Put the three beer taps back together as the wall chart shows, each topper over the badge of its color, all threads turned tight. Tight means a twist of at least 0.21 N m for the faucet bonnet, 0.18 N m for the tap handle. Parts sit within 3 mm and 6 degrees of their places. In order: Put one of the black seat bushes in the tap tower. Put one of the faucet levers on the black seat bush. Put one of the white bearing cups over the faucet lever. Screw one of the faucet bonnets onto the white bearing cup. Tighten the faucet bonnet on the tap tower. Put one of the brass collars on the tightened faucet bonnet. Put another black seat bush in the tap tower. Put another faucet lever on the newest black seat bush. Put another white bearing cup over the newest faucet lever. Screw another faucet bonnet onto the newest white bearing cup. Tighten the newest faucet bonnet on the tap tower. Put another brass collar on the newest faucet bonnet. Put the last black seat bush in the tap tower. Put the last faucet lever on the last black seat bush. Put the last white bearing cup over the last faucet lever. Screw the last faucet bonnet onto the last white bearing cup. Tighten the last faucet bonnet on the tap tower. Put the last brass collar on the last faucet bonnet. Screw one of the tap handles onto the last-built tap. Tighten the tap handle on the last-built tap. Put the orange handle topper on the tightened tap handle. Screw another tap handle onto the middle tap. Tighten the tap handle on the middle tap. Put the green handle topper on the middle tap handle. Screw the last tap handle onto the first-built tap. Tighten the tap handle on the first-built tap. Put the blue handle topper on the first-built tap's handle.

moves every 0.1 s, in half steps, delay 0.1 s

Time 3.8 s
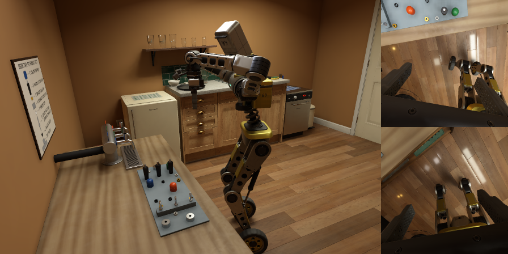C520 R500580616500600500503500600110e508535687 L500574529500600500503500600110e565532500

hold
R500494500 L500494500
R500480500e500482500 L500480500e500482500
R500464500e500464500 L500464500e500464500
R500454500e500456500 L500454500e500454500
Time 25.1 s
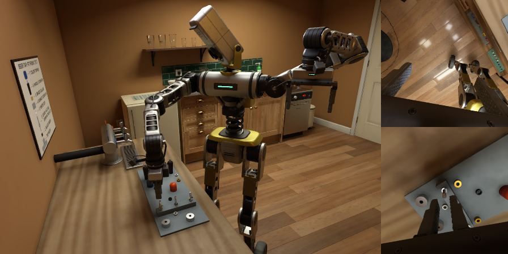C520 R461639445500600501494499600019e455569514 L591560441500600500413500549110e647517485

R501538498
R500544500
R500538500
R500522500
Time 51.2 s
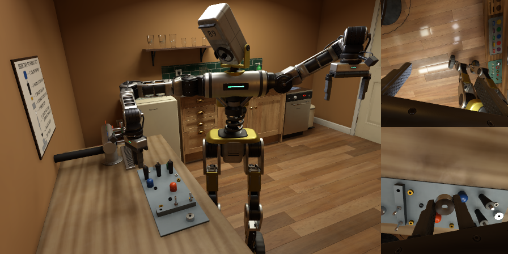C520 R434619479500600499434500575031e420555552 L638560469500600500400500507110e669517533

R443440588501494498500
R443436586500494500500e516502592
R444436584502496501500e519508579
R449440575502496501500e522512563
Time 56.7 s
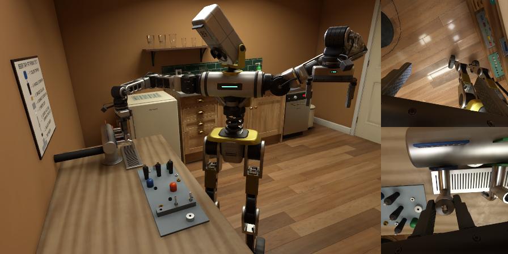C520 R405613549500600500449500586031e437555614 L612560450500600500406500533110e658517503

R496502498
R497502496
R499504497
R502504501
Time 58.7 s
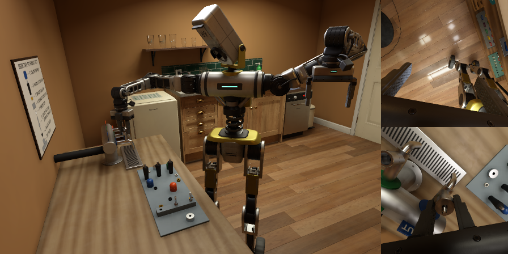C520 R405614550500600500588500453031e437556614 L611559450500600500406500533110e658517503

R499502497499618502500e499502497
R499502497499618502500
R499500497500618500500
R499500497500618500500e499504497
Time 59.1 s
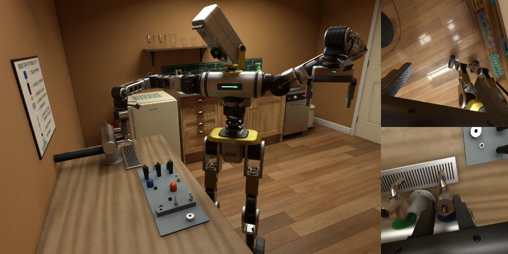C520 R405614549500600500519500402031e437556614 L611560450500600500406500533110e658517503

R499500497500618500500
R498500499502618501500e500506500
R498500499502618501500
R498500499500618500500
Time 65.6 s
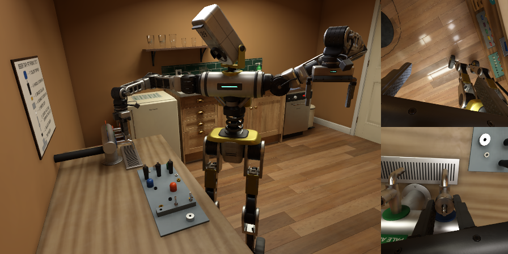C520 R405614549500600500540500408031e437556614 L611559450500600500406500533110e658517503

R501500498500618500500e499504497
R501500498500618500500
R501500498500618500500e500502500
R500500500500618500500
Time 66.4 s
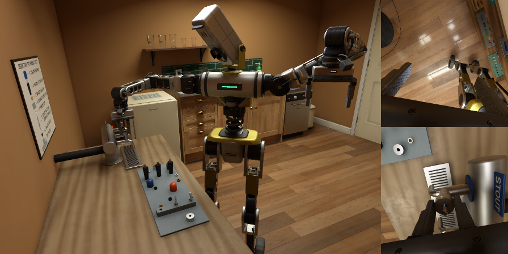C520 R405614549500600500405500470031e438556614 L611560450500600500406500533110e658517503

R501500498500542500500
hold
R500500500500502500500
hold
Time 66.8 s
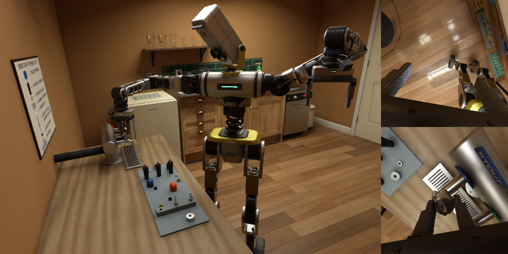C520 R405614549500600500401500511031e438557614 L611560450500600500406500533110e658517503

hold
R501500498500498500510
R501500498500498500508
hold
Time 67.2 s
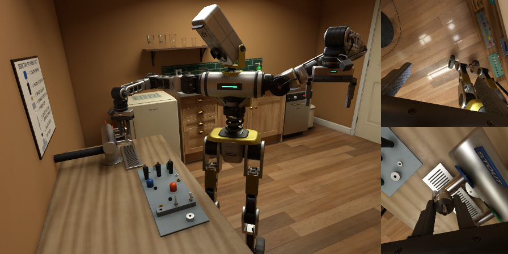C520 R405614549500600500401500511041e437557614 L611560450500600500406500533110e658517503

hold
R499500502500474500500
R499500502500426500500e499502497
R500500500500394500500
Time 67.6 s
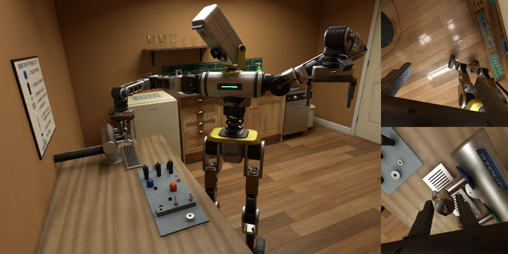C520 R405614549500600500400500495039e437557614 L611560450500600500406500533110e658517503

R500500500500384500500e500498500
R500500500500382500500
R500500500500382500500e499502497
R500500500500384500500
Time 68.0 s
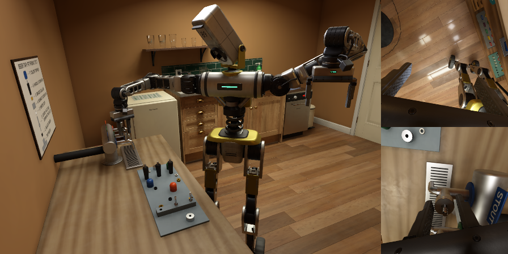C520 R405614549500600500440500420039e437556614 L611560450500600500406500533110e658517503

R500500500500384500500
R500500500500382500500e500498500
R500500500500382500500
R500500500500382500500e502506501
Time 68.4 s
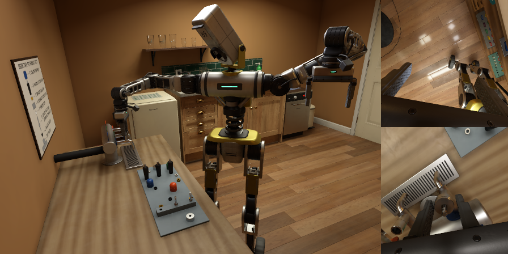C520 R405614549500600500525500403039e437556614 L611560450500600500406500533110e658517503

R500500500500382500500
R500500500500384500500
R500500500500384500500e500498500
R500500500498382499500
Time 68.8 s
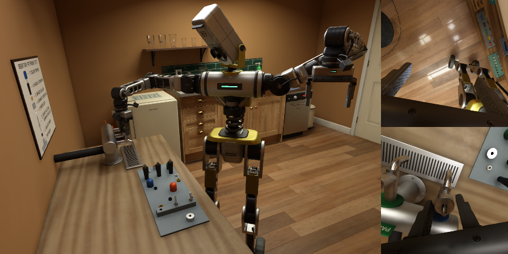C520 R405614549500600500591500458039e437556614 L611560450500600500406500533110e658517503

R500500500498382499500e502502501
R500500500500382500500
R500500500500382500500e500498500
R500500500500382500500
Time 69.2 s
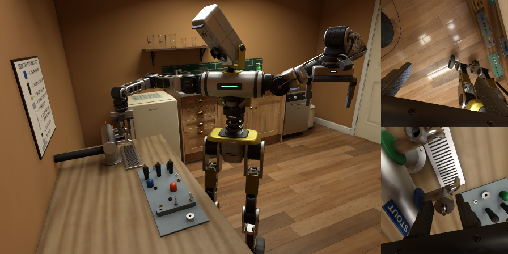C520 R405614549500600500589500545039e437555614 L611560450500600500406500533110e658517503

R500500500500384500500e499502497
R500500500500384500500
R500500500500382500500e502504501
R500500500500408500500
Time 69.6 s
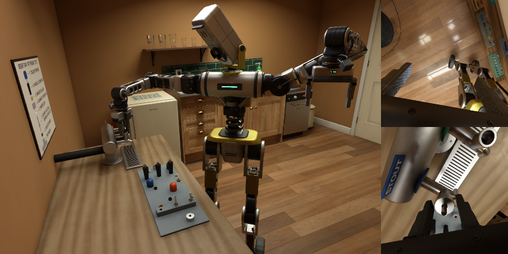C520 R405614549500600500521500598039e437556614 L611560450500600500406500533110e658517503

R500500500500456500500
hold
hold
R500500500500500500461
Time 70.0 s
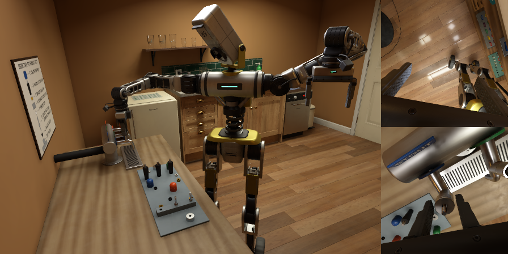C520 R405614549500600500491500600039e437556614 L611560450500600500406500533110e658517503

hold
hold
hold
R500500500500510500500
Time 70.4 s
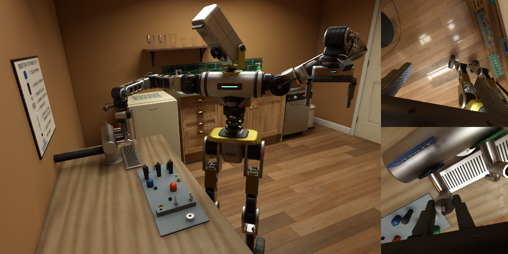C520 R405614549500600500490500600031e437555614 L611560450500600500406500533110e658517503

R500500500500550500500
R500500500500594500500
R500500500500614500500e502504501
R500500500500616500500
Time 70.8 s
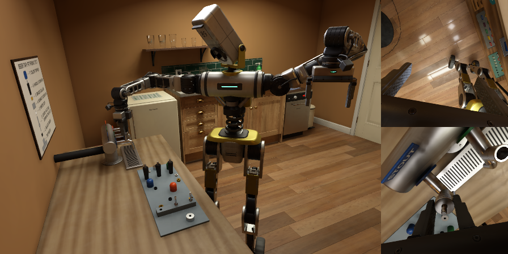C520 R405614549500600500538500593031e437555614 L611560450500600500406500533110e658517503

R500500500500618500500e500502500
R500500500500618500500
R500500500500618500500e502506501
R500500500500618500500
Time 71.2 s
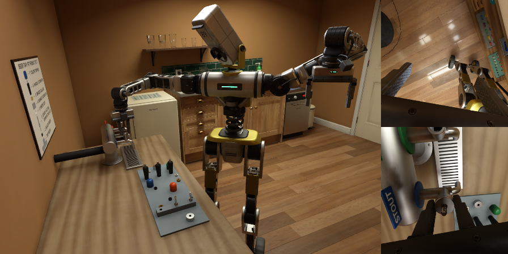C520 R405614549500600500596500529031e437556614 L611560450500600500406500533110e658517503

R500500500500618500500
R500500500500618500500e499502497
R500500500500618500500
R500500500500616500500e499504497
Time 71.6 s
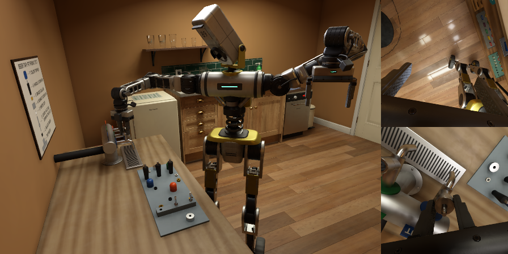C520 R405614549500600500582500443031e437556614 L611560450500600500406500533110e658517503

R500500500500616500500
R500500500500618500500e499502497
R501500498500618500500
R501500498500618500500e499506497
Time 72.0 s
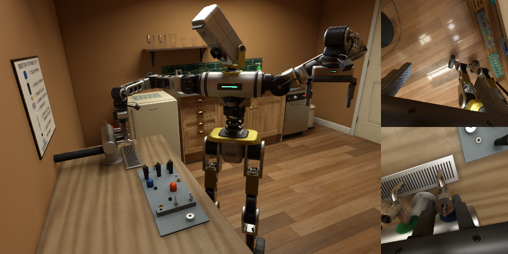C520 R405615549500600500508500400031e437556614 L611559450500600500406500533110e658517503

R501500498500618500500
R501500498500618500500
R501500498500618500500e500500500
R501500498500618500500
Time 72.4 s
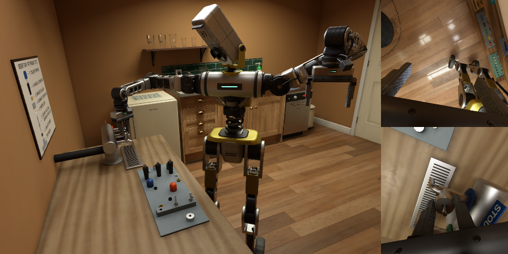C520 R405615549500600500427500432031e438556614 L611560450500600500406500533110e658517503

R501500498500616500500e500502500
R501500498500608500500
R501500498500568500500
R501500498500524500500
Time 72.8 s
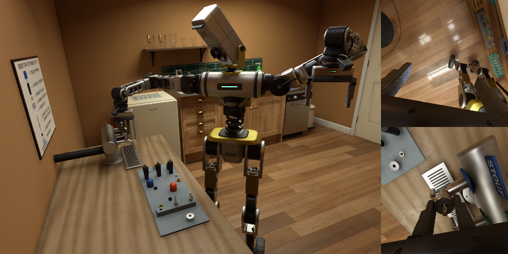C520 R405615549500600500400500506031e437556614 L611560450500600500406500533110e658517503

hold
hold
R501500498500500500510
R501500498500500500508
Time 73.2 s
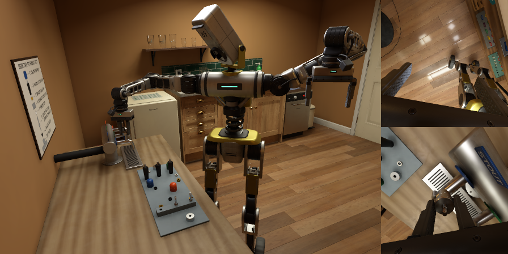C520 R405615549500600500401500511035e437556614 L611560450500600500406500533110e658517503

R500500500500490500500e499508497
R499500502500450500500e499508497
R499500502500408500500
R500500500500388500500
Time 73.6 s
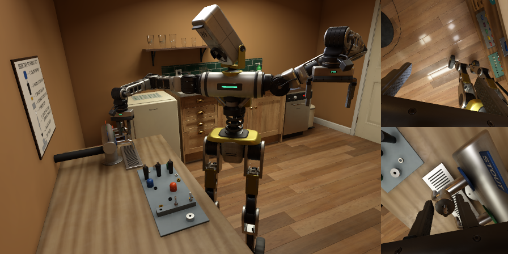C520 R405615549500600500401500485039e437557614 L611560450500600500406500533110e658517503

R500500500500384500500e499500497
R500500500500382500500
R500500500500382500500e499502497
R500500500500384500500
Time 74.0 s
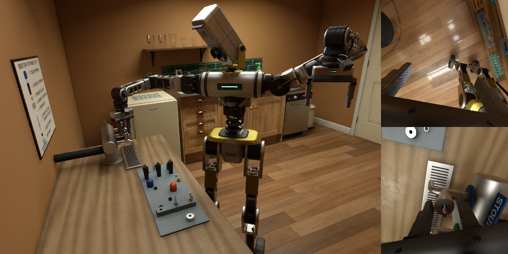C520 R405615549500600500449500414039e437556614 L611560450500600500406500533110e658517503

R500500500500384500500
R500500500500384500500e500498500
R500500500500384500500
R500500500500382500500e499504497
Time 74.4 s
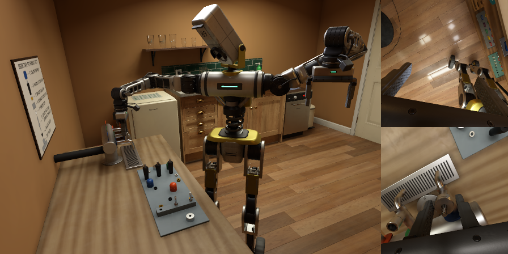C520 R405615549500600500534500406039e437556614 L611560450500600500406500533110e658517503

R500500500500382500500
R500500500500384500500
R500500500500384500500e502500501
R500500500498384499500
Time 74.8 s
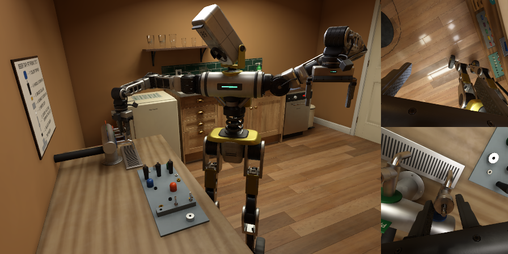C520 R405615549500600501594500467039e437556614 L611560450500600500406500533110e658517503

R500500500498384499500e499502497
R500500500500384500500
R500500500500382500500
R500500500500382500500e501502498
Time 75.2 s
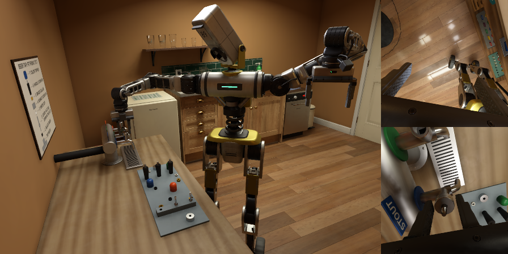C520 R405615549500600500585500552039e437555614 L611560450500600500406500533110e658517503

R500500500500384500500
R500500500500384500500
R500500500500392500500e502502501
R500500500500432500500
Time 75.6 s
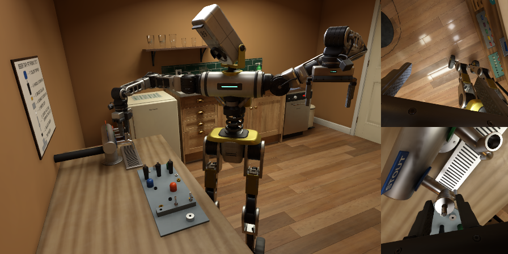C520 R405615549500600500514500599039e437555614 L611560450500600500406500533110e658517503

R500500500500476500500
hold
R500500500
R500500500500500500461
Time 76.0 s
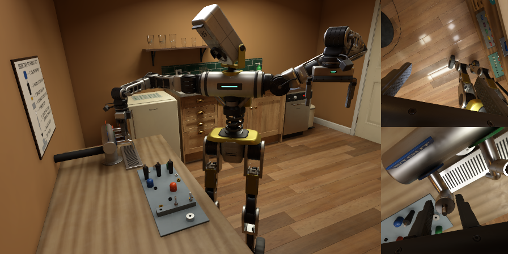C520 R405615549500600500494500600039e437555614 L611560450500600500406500533110e658517503

hold
hold
hold
R500500500500510500500
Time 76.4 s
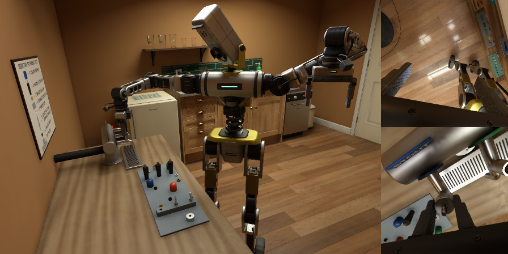C520 R405615549500600500494500600030e437555614 L611560450500600500406500533110e658517503

R500500500500550500500
R500500500500594500500
R500500500500614500500e502504501
R500500500500616500500
